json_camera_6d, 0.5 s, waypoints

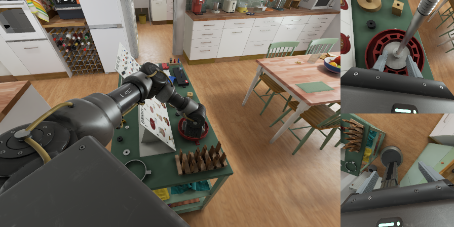R 338 167 173, 0 69 73, 78 45 -43, 110. L 134 69 854, 15 0 99, 98 15 -15, 50. Base. Head 38 46. Camera 735, 0 -69 -73
{"right": {"position": [0.338, 0.167, 0.173], "rotation": [0.622, -0.567, 0.539, 0.783, 0.452, -0.428], "gripper": 0.110}, "left": {"position": [0.134, 0.069, 0.854], "rotation": [0.149, -0.989, -0.021, 0.977, 0.151, -0.148], "gripper": 0.050}, "base": [0.000, 0.000, 0.000], "head": [0.670, 0.811]}

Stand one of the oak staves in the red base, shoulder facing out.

{"right": {"position": [0.338, 0.168, 0.173], "rotation": [0.622, -0.568, 0.539, 0.783, 0.453, -0.427], "gripper": 0.110}, "left": {"position": [0.147, 0.088, 0.650], "rotation": [-0.045, -0.878, 0.476, 0.997, -0.068, -0.030], "gripper": 0.050}, "base": [0.000, 0.000, 0.000], "head": [0.669, 0.811]}
